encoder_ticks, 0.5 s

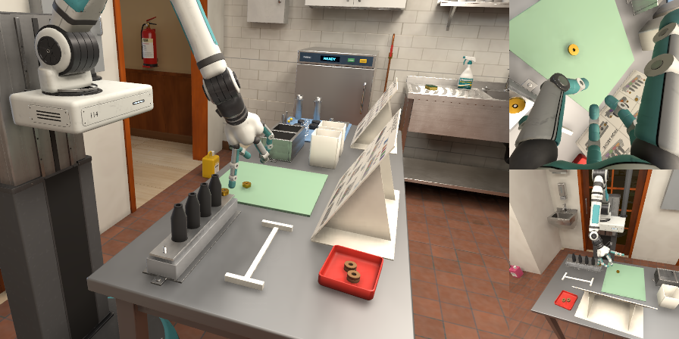R joints -2 29 125 72 36 -63, 526 155 1006, 18 57 -80, 98 -6 18, 38, tips 0 -27 147, 113 -37 129, 16 22 147, -16 22 146, -113 -37 129. Torso joints 798. Base. Camera 837 -796 1348, -29 89 -36, 94 33 4
2030,2378,3466,2869,2459,1336,38,0,-27,147,113,-37,129,16,22,147,-16,22,146,-113,-37,129,798,0,0,2048

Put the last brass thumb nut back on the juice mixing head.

1867,2385,3433,2454,2317,1860,38,0,-27,147,113,-37,130,16,22,147,-16,22,146,-113,-36,129,798,0,0,2048
